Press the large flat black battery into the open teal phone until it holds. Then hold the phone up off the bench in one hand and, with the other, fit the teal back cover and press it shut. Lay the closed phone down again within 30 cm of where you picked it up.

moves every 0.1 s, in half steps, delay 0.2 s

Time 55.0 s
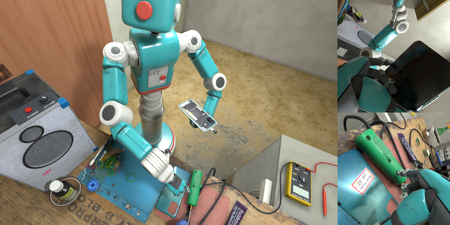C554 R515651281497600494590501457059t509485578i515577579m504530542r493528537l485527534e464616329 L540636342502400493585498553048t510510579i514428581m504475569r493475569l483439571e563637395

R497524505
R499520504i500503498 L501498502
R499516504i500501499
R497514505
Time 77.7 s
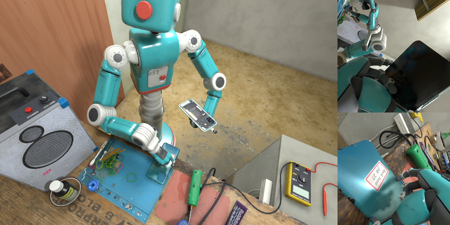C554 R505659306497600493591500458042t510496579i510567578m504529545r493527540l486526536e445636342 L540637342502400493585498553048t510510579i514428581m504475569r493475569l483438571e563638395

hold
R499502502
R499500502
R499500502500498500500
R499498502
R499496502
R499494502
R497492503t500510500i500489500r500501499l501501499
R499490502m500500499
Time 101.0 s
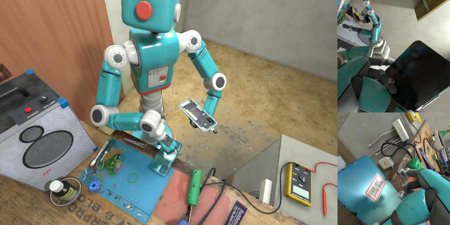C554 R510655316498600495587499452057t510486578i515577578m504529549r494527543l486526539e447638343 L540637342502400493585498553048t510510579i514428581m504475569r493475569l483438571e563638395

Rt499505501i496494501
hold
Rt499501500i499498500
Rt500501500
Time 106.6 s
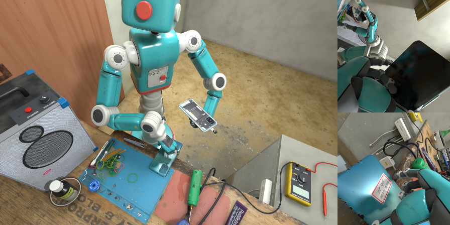C554 R511658317497600494587499452055t510485578i514571581m504529549r494527543l486526539e447639344 L540637342502400493585498553048t510510579i514428581m504475569r493475569l483438571e563638395

Rt500501501
Rt500501500
Ri500503499
Rt500498499
Rt500501500i500504498
Ri500503499
hold
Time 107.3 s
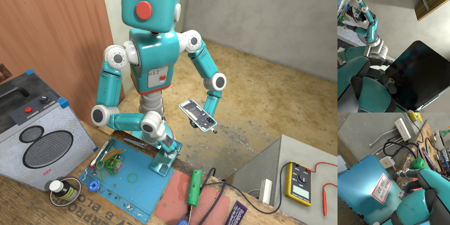C554 R511658317497600494587499452057t510485578i514574580m504529549r494527543l486526539e447639344 L540637342502400493585498553048t510510579i514428581m504475569r493475569l483438571e563638395

Rt500501501
R499502502500498500500t500501501i500501499
R498508501
R498512501t500499499
R501512502t500498499
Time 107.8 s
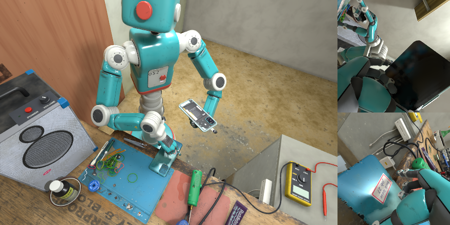C554 R511659317497600494588499452056t510487579i514577579m504529549r494527543l486526539e447639344 L540637342502400493585498553048t510510579i514428581m504475569r493475569l483438571e563638395

R501510502
R499508502t500500501
hold
Rt500500501
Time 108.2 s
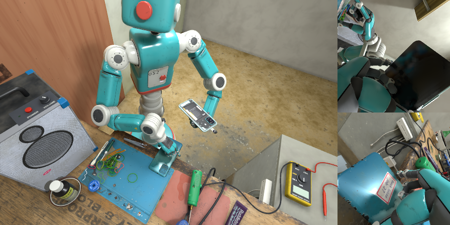C554 R511661317498600494588499452057t510486579i514576579m504529549r494527543l486526539e447640345 L540637342502400493585498553048t510510579i514428581m504475569r493475569l483438571e563638395

Rt500498499
hold
hold
Rt500504501i496492500
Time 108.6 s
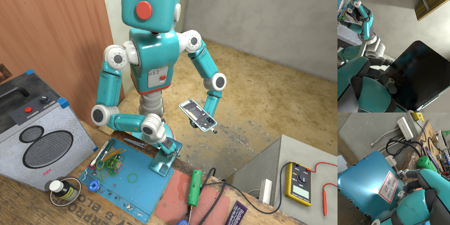C554 R511662317497600494588499452057t511485579i514576579m504529549r494527543l486526539e447640345 L540637342502400493585498553048t510510579i514428581m504475569r493475569l483438571e563638395

Rt499511499i495490499
Rt500512503i497489502m500500499
Rt500512502i499491502m500500498r500500498l500500498
Rt500508503i501490504
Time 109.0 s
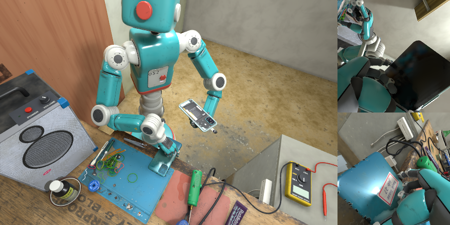C554 R511662317497600494588499452049t510491578i510570578m504529549r494527543l486526539e447640345 L540637342502400493585498553048t510510579i514428581m504475569r493475569l483438571e563638395

Ri501491502m500500498
Rt499508502m500500498r500500498l501500498
Ri500491502m500500498
hold
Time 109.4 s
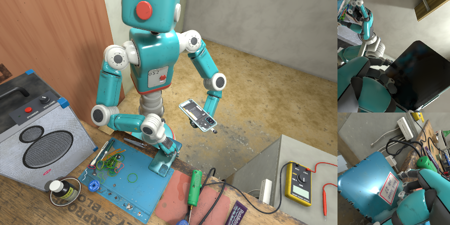C554 R511662317497600494588499452049t510490579i511570580m504529546r494526541l486526537e447640345 L540637342502400493585498553048t510510579i514428581m504475569r493475569l483438571e563638395

hold
Rt501508502m500500498r499501499l500501499
hold
hold
R501496502
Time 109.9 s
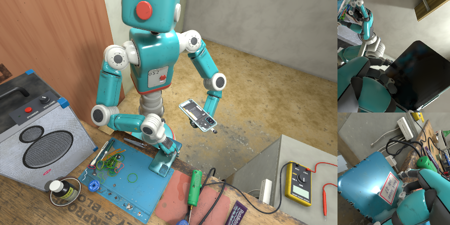C554 R511662317497600494588499452049t510491579i511570580m504529544r493527539l486527535e447640345 L540637342502400493585498553048t510510579i514428581m504475569r493475569l483438571e563638395

R499494502
R498492501
R498488499
R497484497
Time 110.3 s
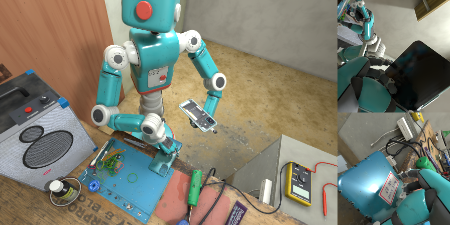C554 R511661317497600494588499452049t510490579i511570580m504529543r493527539l486527535e447639345 L540637342502400493585498553048t510510579i514428581m504475569r493475569l483438571e563638395

R495480495t499508501
R494478491
R493476489
R496484493
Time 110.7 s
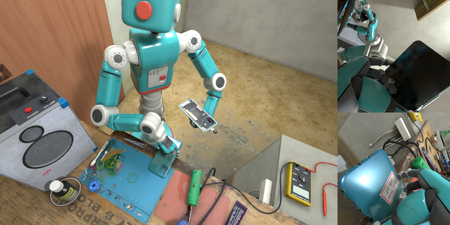C554 R510657315497600494588500452049t510491579i511571580m504529543r493527539l486527535e447638343 L540637342502400493585498553048t510510579i514428581m504475569r493475569l483438571e563638395

hold
R499498502
hold
hold
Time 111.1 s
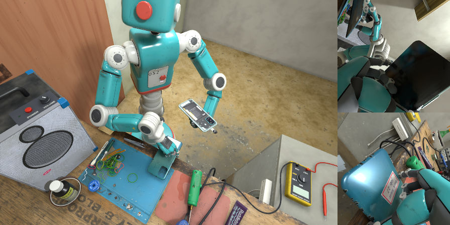C554 R509655314497600494588499452048t510492579i511571580m504529543r493527539l486527535e447637342 L540637342502400493585498553048t510510579i514428581m504475569r493475569l483438571e563638395

R498490501497500503500
R498482499493500504500
R497474497489500505500
R495470497485500506500
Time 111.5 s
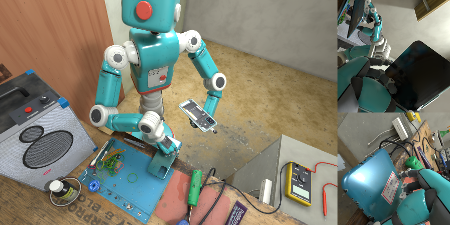C554 R509654314496600492588500452048t510492579i511571580m504529543r493527539l486527535e447636342 L540637342502400493585498553048t510510579i514428581m504475569r493475569l483438571e563638395

R497472497487500506500
R497478497491500505500
R498488501495500503500
hold
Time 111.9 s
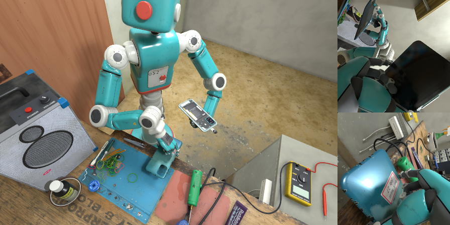C554 R508648312492598483588499452048t510492579i511571580m504529543r493527539l486527535e448634340 L540637342502400493585498553048t510510579i514428581m504475569r493475569l483438571e563638395

R499498502
Rt499505501i500489502
hold
R499496504500498500500
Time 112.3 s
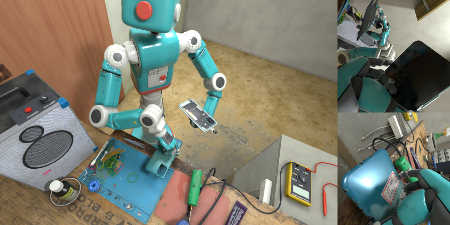C554 R508648312491598482588499452048t510492579i511571580m504529543r493527539l486527535e448634340 L540637342502400493585498553048t510510579i514428581m504475569r493475569l483438571e563638395

R500490506500492500500
R503482510500482500500
R504474514500476500500
R503466518500470500500
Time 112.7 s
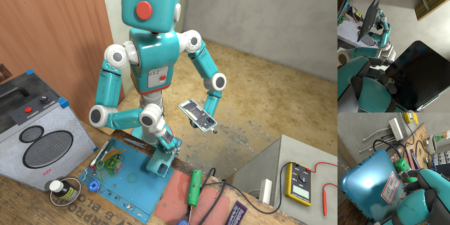C554 R509646313492598482591499458049t509491579i511570580m504529543r493527539l486527535e448633339 L540637342502400493585498553048t510510579i514428581m504475569r493475569l483438571e563638395

R504462522500466500500
R506460523499464498500
R506460523499462498500
R507462525500462500500t501506501
